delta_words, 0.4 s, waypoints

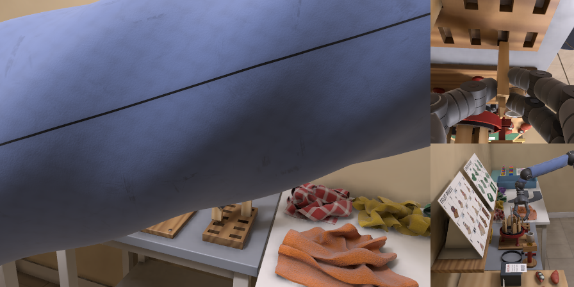R 22 295 660, -60 79 16, -30 -4 -95, 7, tips 0 -15 176, 15 15 177, -15 13 178. Base. Camera 395, 1 24 97, 100 -3 0

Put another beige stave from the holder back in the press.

R left 128 up 93 away 35 tipaway 2 ccw 1 tipleft 1 close 7t500513494i500489496m500489495 B500500500
